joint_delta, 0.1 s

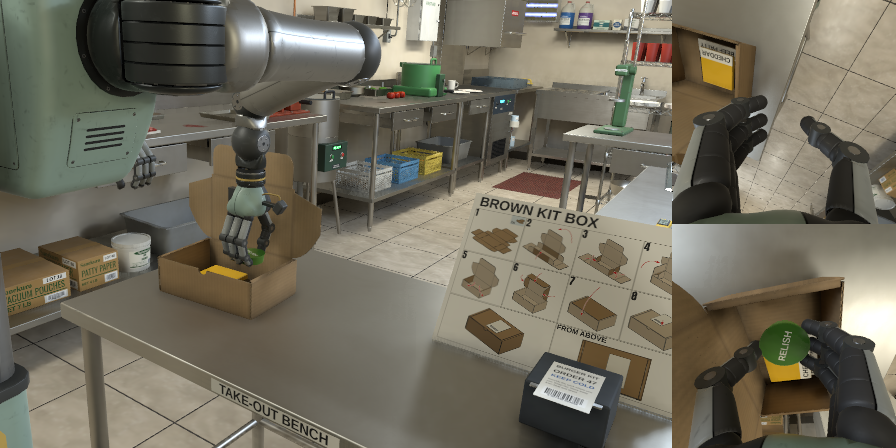R joints 90 10 -111 91 -69 0 -5, 496 -13 109, 0 0 -100, -100 9 0, 48, tips 0 -32 145, 23 28 147, 0 33 147, -23 25 146. L joints 109 65 -116 112 -69 11 57, 478 313 216, 3 -21 -98, -16 96 -21, 38, tips 0 29 145, 23 -27 146, 0 -27 147, -23 -27 147. Torso joints 816. Base. Camera -449 -743 546, 83 47 -30, 50 -86 5

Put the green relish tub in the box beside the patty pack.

R461484479459529476478485t500507499i500497500m500490498r500500500 L500500500500500500501499t500499499i500500500m500500499r500500500 B500500500
